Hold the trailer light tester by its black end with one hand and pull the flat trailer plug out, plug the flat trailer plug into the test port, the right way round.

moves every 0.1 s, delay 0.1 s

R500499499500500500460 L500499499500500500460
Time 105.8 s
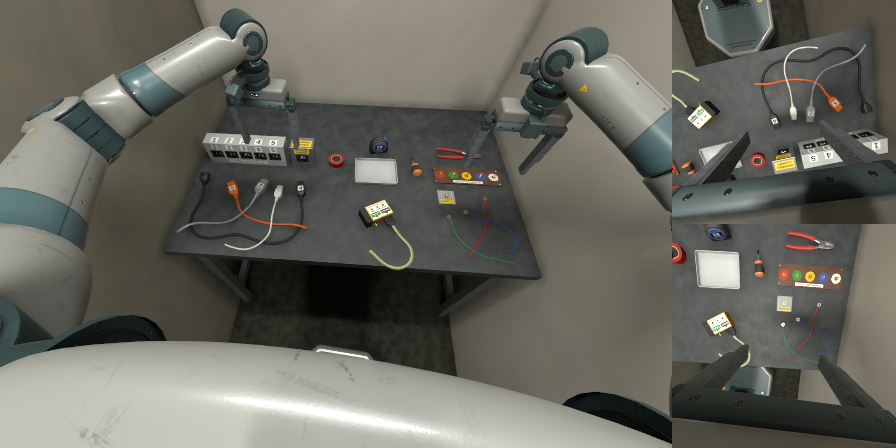C558 R600627371500600500599500485128e638578297 L456631397500600500401500515128e394575340

R497500498500499500460 L502500497500498499460
R494502498501499500460e499498502 L506502495499495498467
R489506497501497500462e500496502 L512505492497491497500
R485509496502496500500e501495501 L517508490496487495500
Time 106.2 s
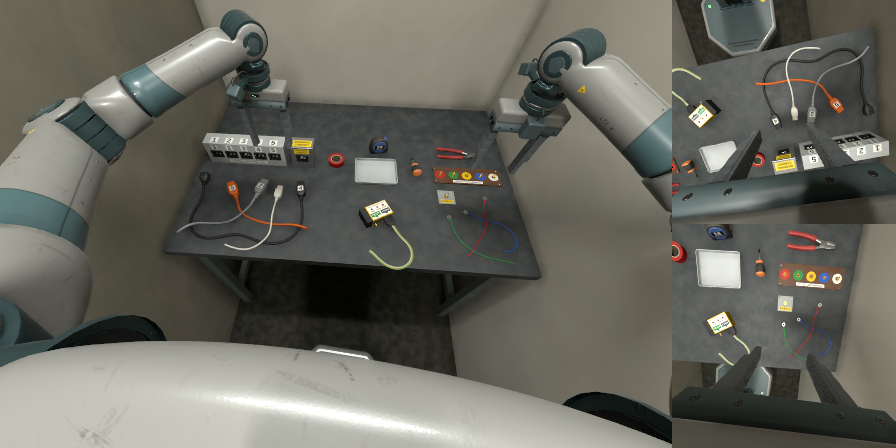C558 R598628370500600501599500486054e638578297 L458631396502600499401502510083e394576339

R481512495502495500500e498502501 L523511487495483493500
R477515495503494501500 L527514485495479492500
R475517495503494501500 L530514484494477491500
R474517495503493501500 L531515484493477491500
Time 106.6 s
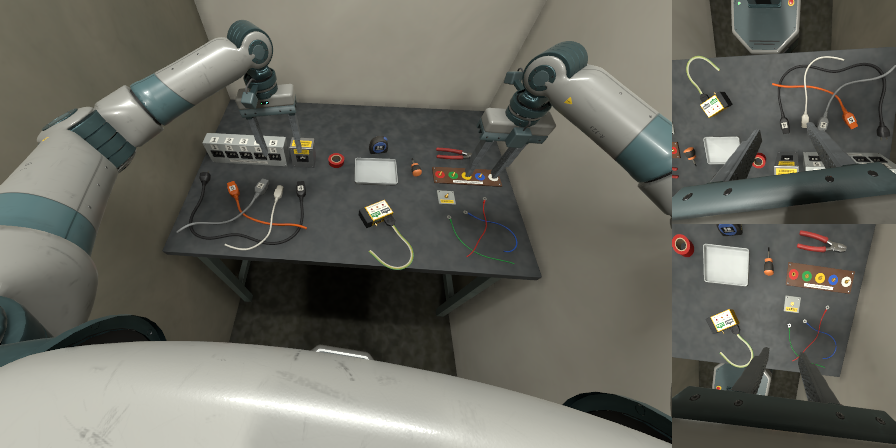C558 R592632369500600503600501492054e638579296 L466636392510599494401510489083e396581339

R474517495503493501500 L531515484493477491500
R474518495503493501500 L531516485493477491500
R474518495503493501500 L531516485494476491500
R474518495503493501500 L531515485494476491500
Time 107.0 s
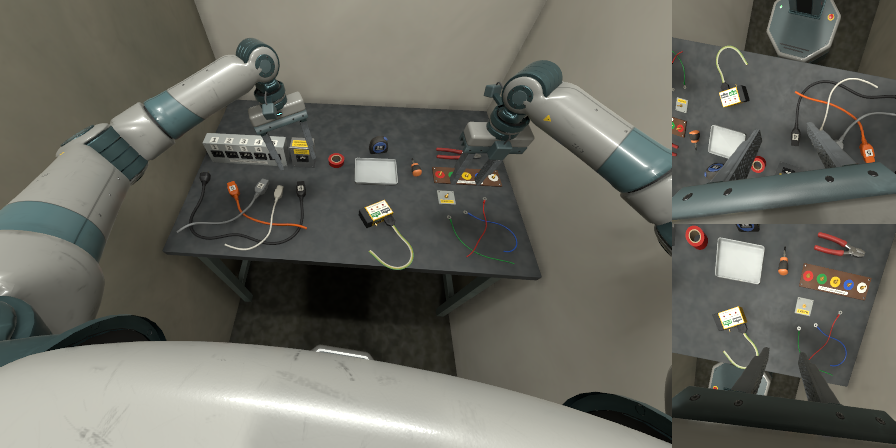C558 R583638368499600506600501500054e636583297 L476641387522597491409517463083e398588337

R474518495503493500500 L530516485494476491500
R475519495503493500500 L530516486493477491500
R475519495504493500500 L531516486493477490500
R476520495503493501500 L531516487493477490500
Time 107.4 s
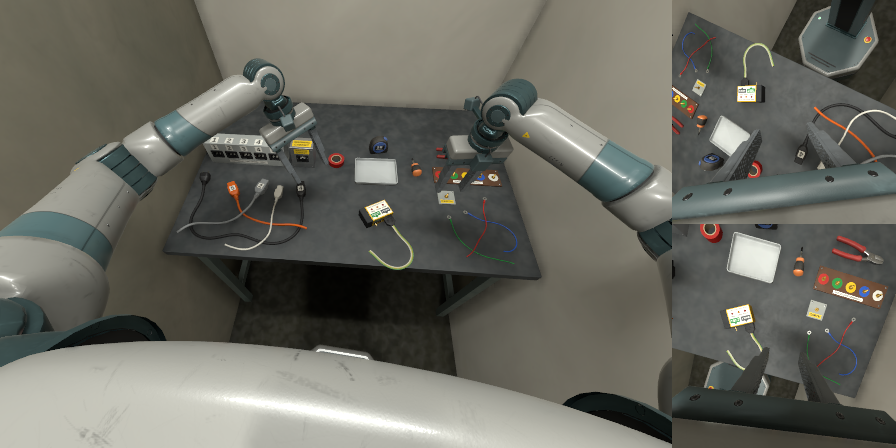C558 R576644367498600509600501507054e634586297 L484646384532594491421521442083e399594335

R476520496503494501500 L531517487494476490500
R476520496503494501500 L530517488494476491500
R476521496504493501500 L529517488494476491500
R477521496504493501500 L529517489494476491500e504524485
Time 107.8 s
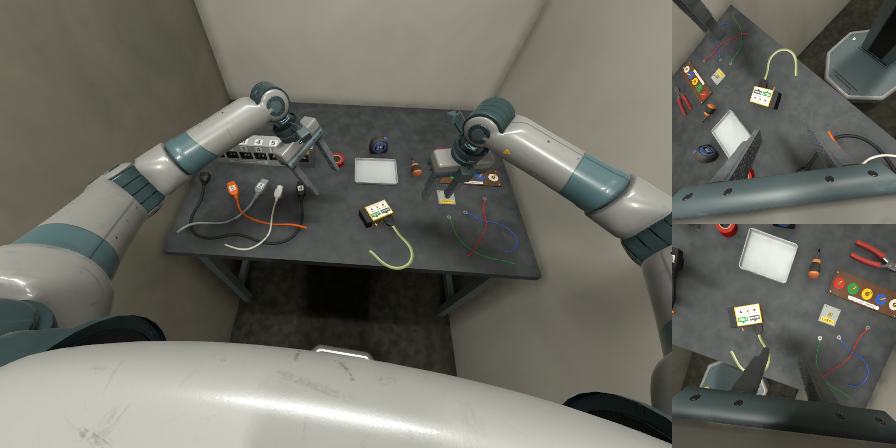C558 R568652366496599513599502515054e631591298 L495652379545589495445523420083e400604329

R477521497504493501500 L529518489494477491500
R478522497503493500500 L529519490494477491500
R478523498503493500500 L529519490493477490500
R479523498503493500500 L528520491493476490500
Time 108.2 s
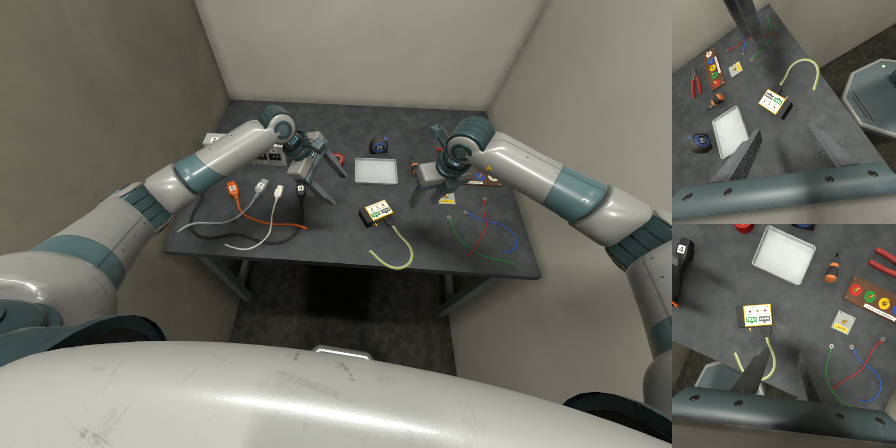C558 R561659366495599516597501523054e627596298 L505658376554584501470521407083e402612324

R480524498503493501500 L527521492494476491500
R481525498503493501500 L526521493494476491500
R482525499503494501500 L526521494494476491500
R483525500504493501500 L525523495494476491500
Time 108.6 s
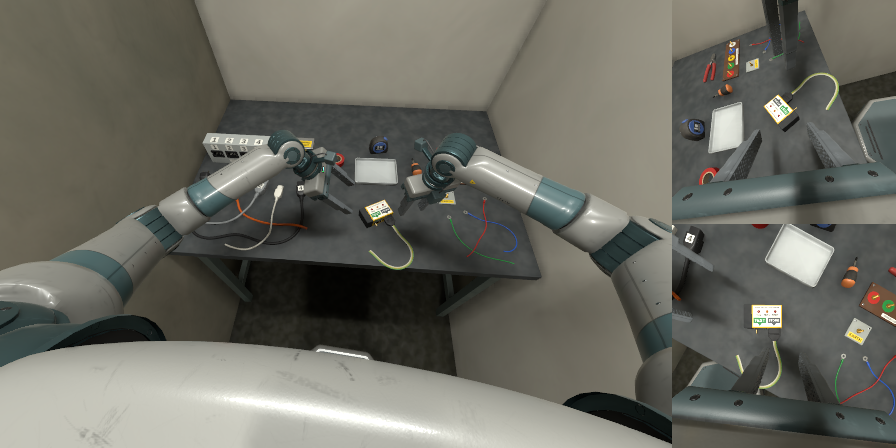C558 R555667366493598518595501530054e624600298 L513665375560579511497515401083e405622316

R484527500504493501500 L524524496494477491500
R486528501504493500500 L522525498494476491500
R489526502503494500500e489516497 L520525499494478491500
R491524502503494500500 L516523500495480492500e526532466
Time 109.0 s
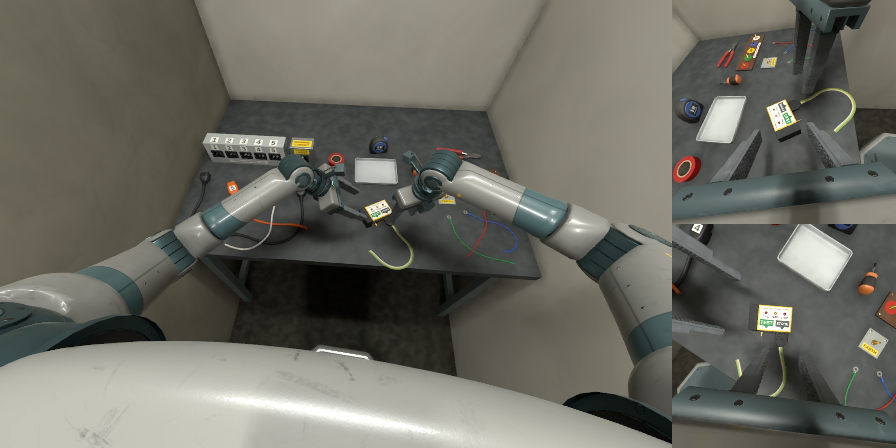C558 R550676366491597521593500538054e621605297 L521674374564574521524507403083e411632307

R493520502502495501500 L512520501496483494500e527529467
R496515502 L508515501497487495500e526525470
R497511500501498500500 L505511501498490497500e521518477
R499506500501499500500 L502507501499494498500e517513483
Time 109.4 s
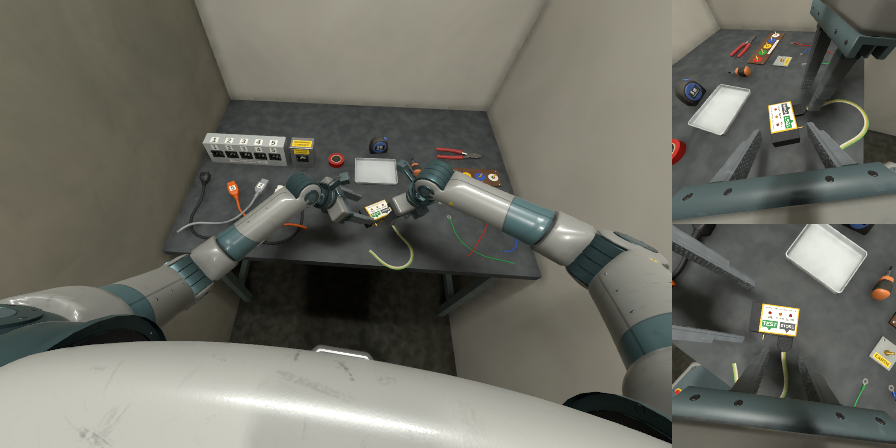C558 R548682367489597522591500542054e619608296 L524679375564571528540501408083e419640297

R499503500501499500500 Le512509490
hold
hold
hold
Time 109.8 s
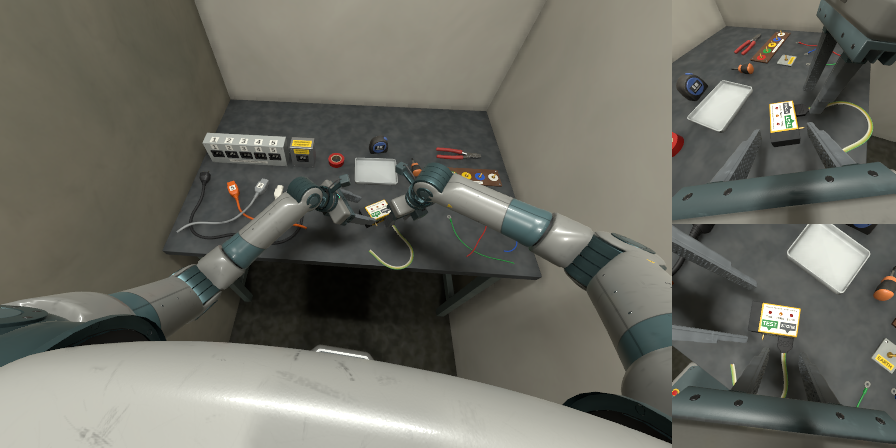C558 R548683367489597523591500542054e619608296 L524680375564571529542500409083e422642295

L500499499
hold
R499498499
R499498498 L500498498
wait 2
R500498499
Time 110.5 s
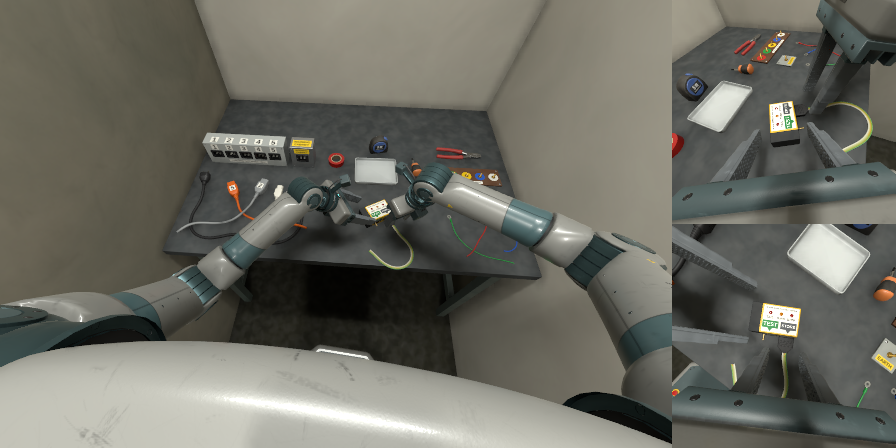C558 R548682367489597523591500542054e619608296 L525680374564571530542500409083e422642294

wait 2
R499500500 L500501500
R499508501 L502507502500499500500e511503496
R498517503 L505515503e519507491
R497525505 L508522504e523507491
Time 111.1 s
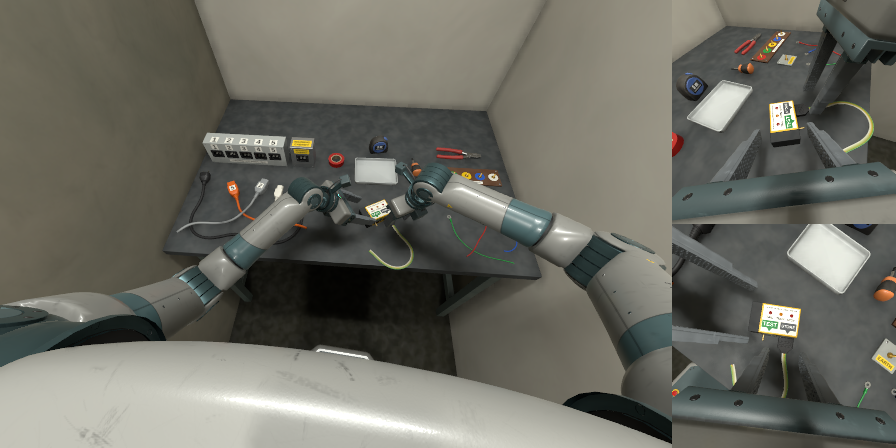C558 R548684367489597523591500542054e619608296 L525681375564571530542500409083e422643294

R497529506501500500500 L509526505e520506495
R497524504 L508522504e515503499
R498517502 L505515503e509501500
R499508501 L502507501
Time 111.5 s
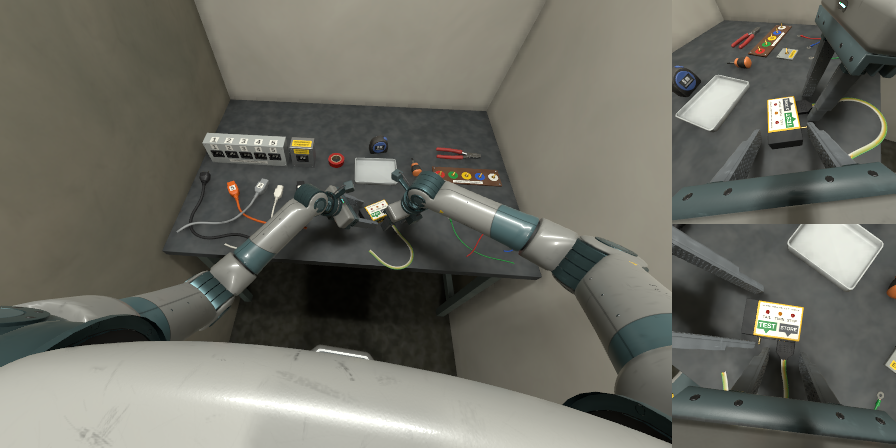C558 R547692369489597523591500542054e615611296 L528689377564571530543500410083e428645292

R499503500
L500500499
hold
hold
hold
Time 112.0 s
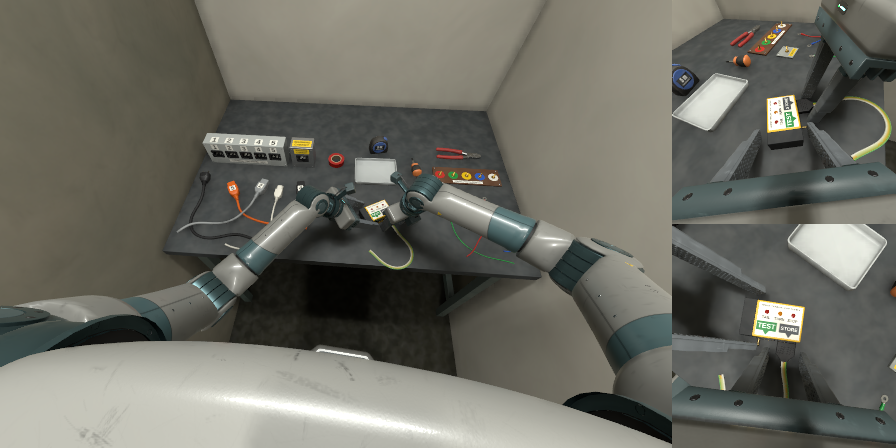C558 R547694370489597524591500542054e615612296 L528691377564571530543500410083e430645292

R500499499500500500461 L499499499501500500460
L499499499501500500460
L499499499500500500476
hold
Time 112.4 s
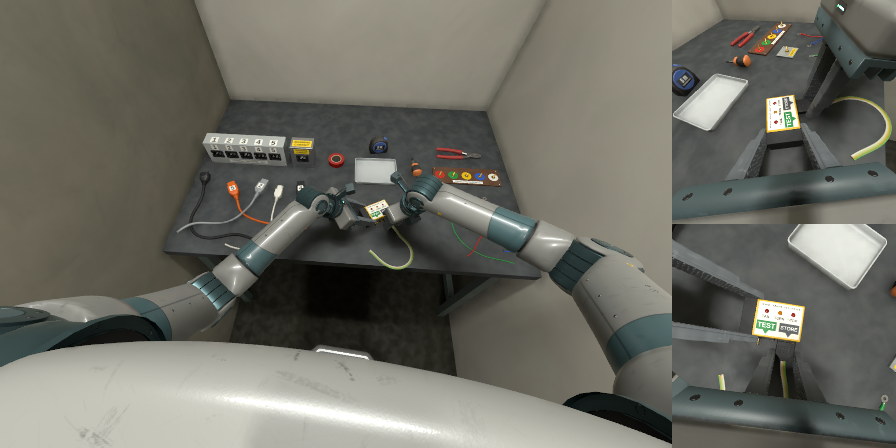C558 R547694370489597524590500543032e615612296 L528691377564571530543500410059e430645292

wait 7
L499499500
hold
hold
R501499496500501500500
R502499493499502500500
R503499489498503499500
R504499487498504499500
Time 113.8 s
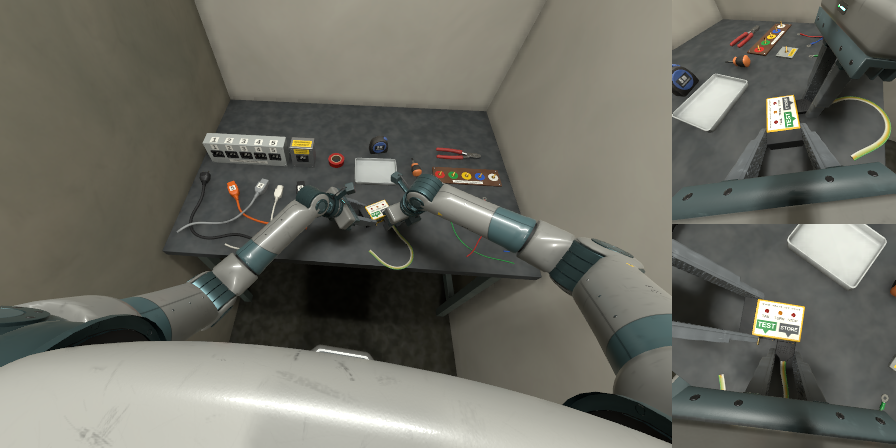C558 R547694369489597524591500542032e615612295 L528690377564571529542500409059e430645292

R505499484497505499500 L497500502501498500500
R506500482497505499500
R507500482496504499500
R507501482497503499500
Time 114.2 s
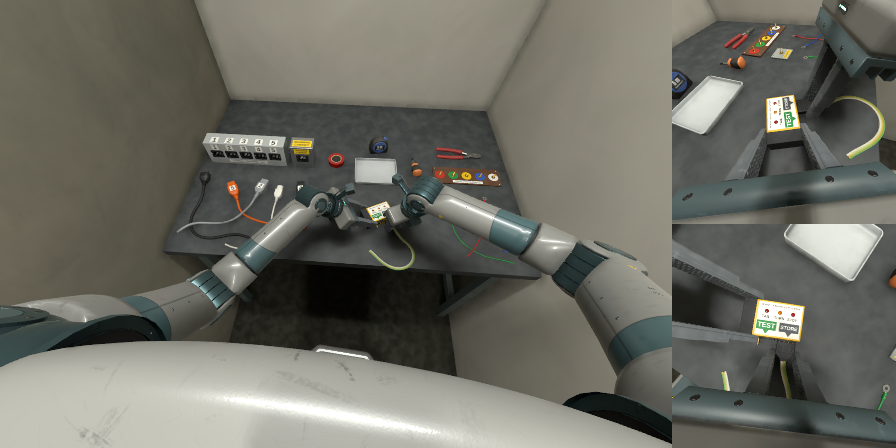C558 R548693366491597523593500537032e616613294 L529690375566570526539498408059e429644293

R506501485497502499500
R502499493
hold
R500499498
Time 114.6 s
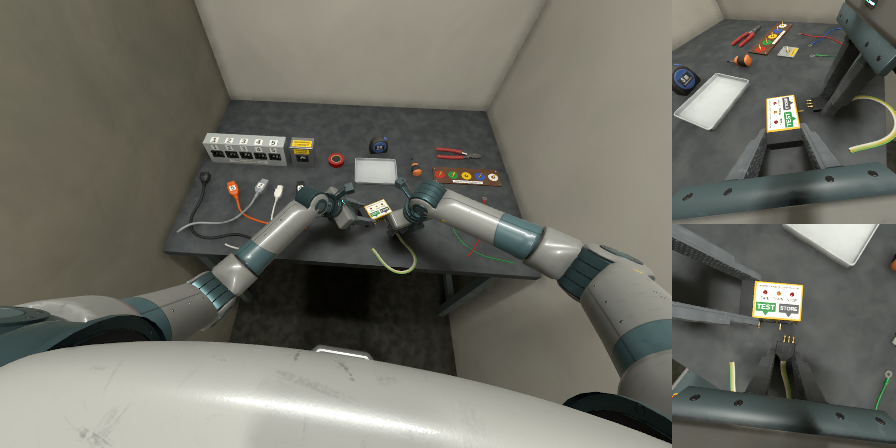C558 R550694362492598521594500535032e618613293 L528691377564571530543500410059e429645292

hold
hold
R495498498501499500500
R491498498502497500500
R486498496502495501500
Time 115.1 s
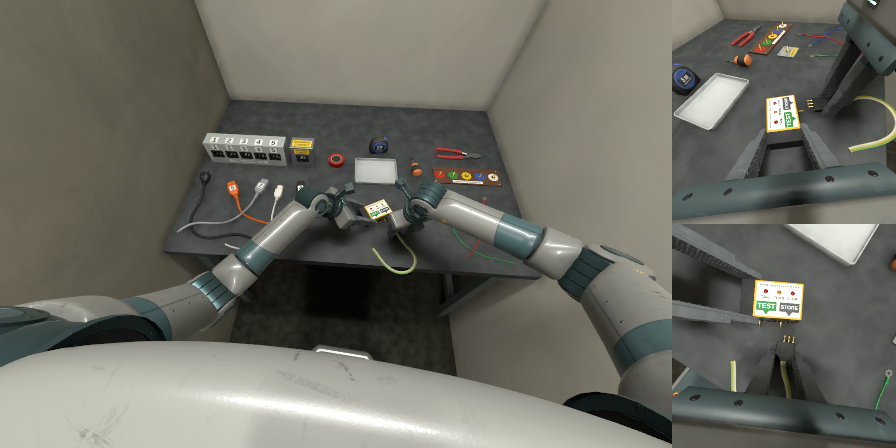C558 R549694362492597521593500536032e618613293 L528691377564571530543500410059e429645292

R483499494503495501500
R481499494503495501500
R481500495
R484499499501497501500
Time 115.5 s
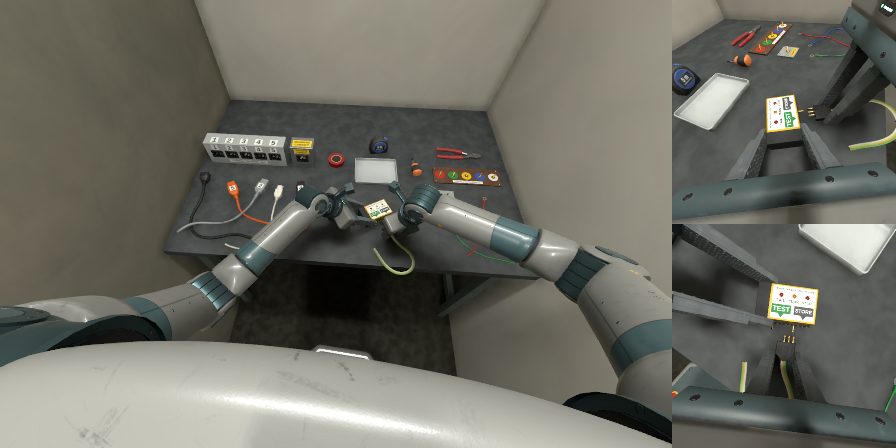C558 R544694361490597523591500541032e617614293 L528691377564571530543500410059e429645292

R488500503501498500500
R492499506
R494499507
R495499507
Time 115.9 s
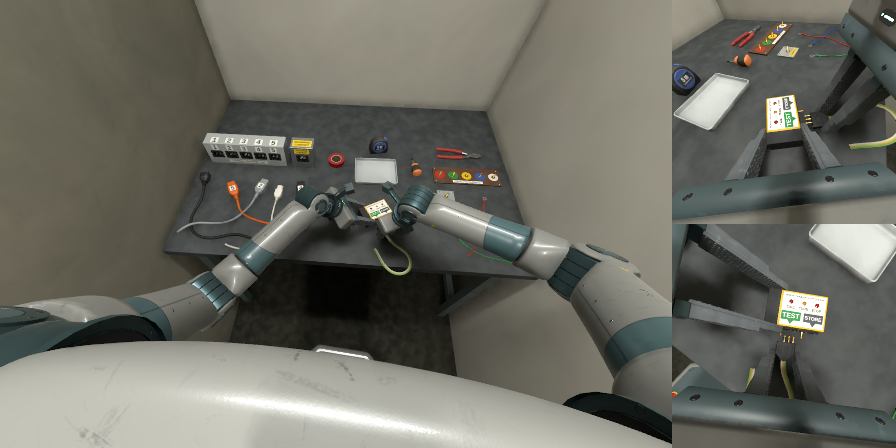C558 R540694362489597524590500543032e614615294 L528691377564571530543500410059e429645292

R496499507
R496499507
R496499508
R495499509501499501500
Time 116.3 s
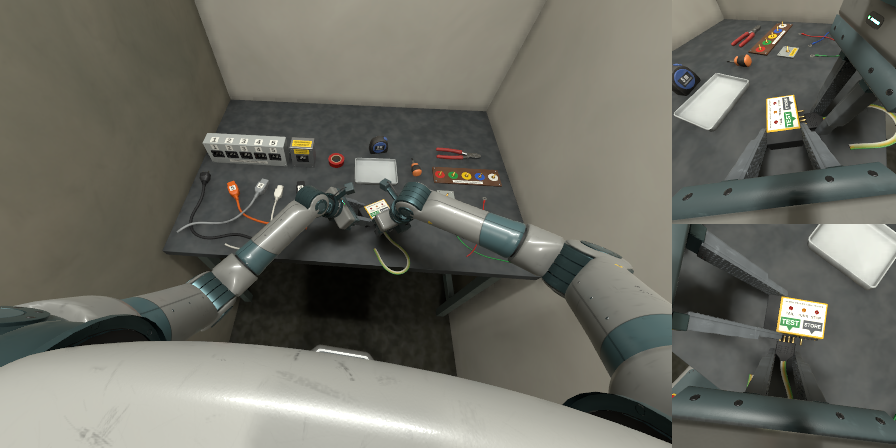C558 R539694364489597524590499543032e612615296 L528691377564571531543500410059e429645292

R494499511503498501500 L501499498
R493499513504497502500
R493498513504497502500
R493498514504497502500
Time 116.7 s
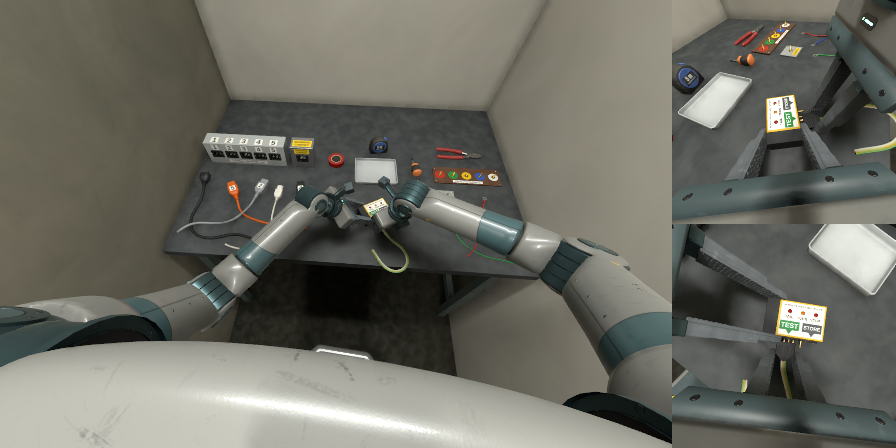C558 R538694367488596525590499544032e611614297 L527690379563571532545501411059e430645291

R493498514504498502500
R493497514504498502500
R493497513
hold
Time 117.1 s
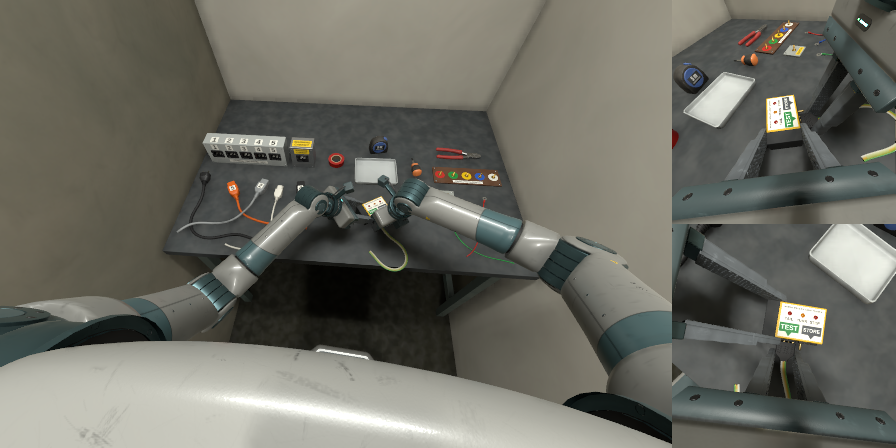C558 R537694369487596526589500546032e611614297 L526690380562571534546503411060e430645291

hold
hold
R498497502501501501500
R500497496499503500500
R502497491498504499500e499503498
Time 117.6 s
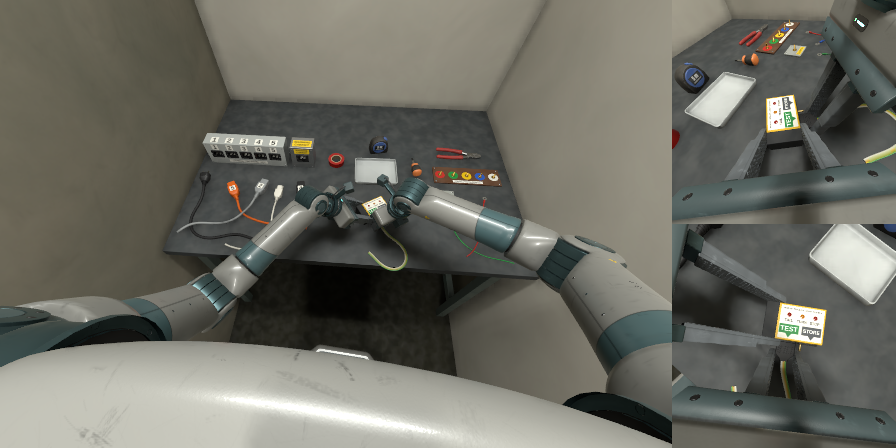C558 R537694369487596526589500546032e610614298 L526690379562571534546503411059e430645291

R503498488498504499500e499504497
R502498489498503499500
R502498491
R501499494499502500500
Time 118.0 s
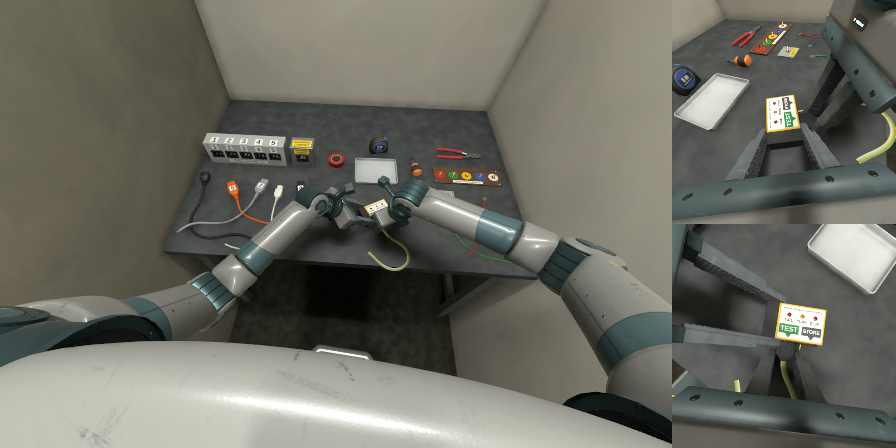C558 R538694366489597524590499543032e610615297 L528690377564571530543500410059e429645291

hold
hold
R500499497
hold
hold
R500499499500500500500 L500499499500500500500
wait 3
R500499499500500500514 L500499499500500500514
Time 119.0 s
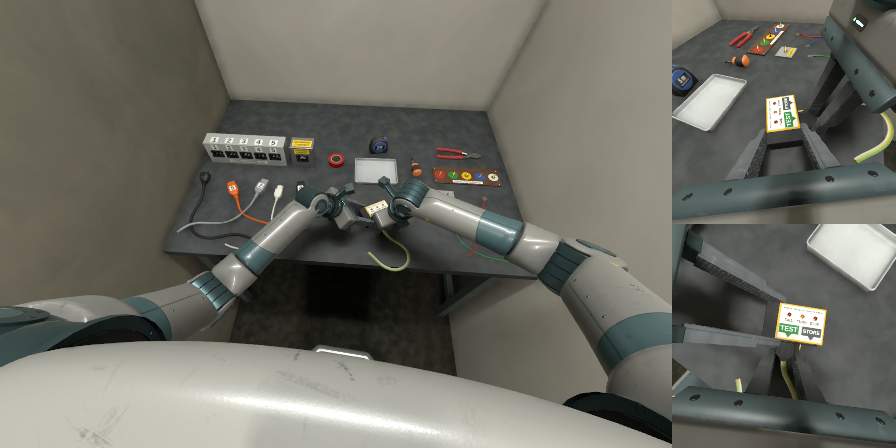C558 R538694365490597524591500542032e611615297 L528691376564571529542500409059e429645292

hold
hold
hold
R500496499 L498496499
R501489497 L495490499501499500500
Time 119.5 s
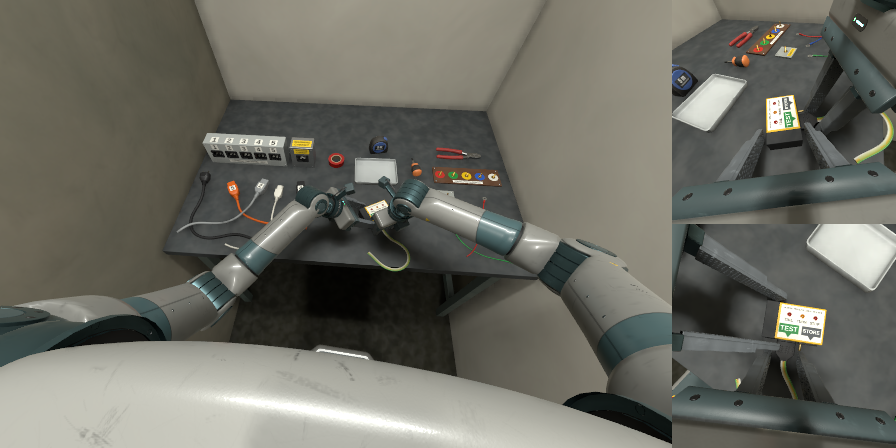C558 R538694365490597524591500542046e611615297 L528691376564571529542500409073e429645292

R503477494 L489480497
R506461491 L482464492e487500495
R509447490 L475451488500499500500e487502491
R513438491 L470443485e488503488
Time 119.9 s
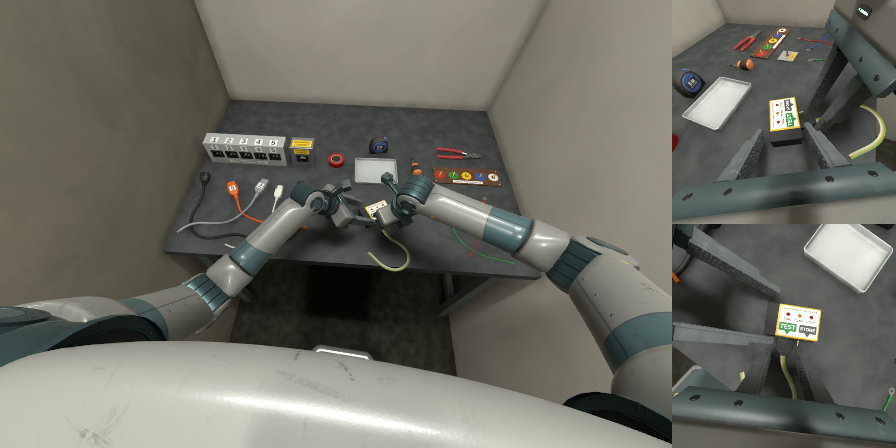C558 R540686363490597524591500542046e613613296 L524683375564571531543501410073e427645291

R515438492 L469444484e494504487
R515448494 L473452487e494502492
R512461496 L480465489e494500497
R508477498 L488479494e495499501
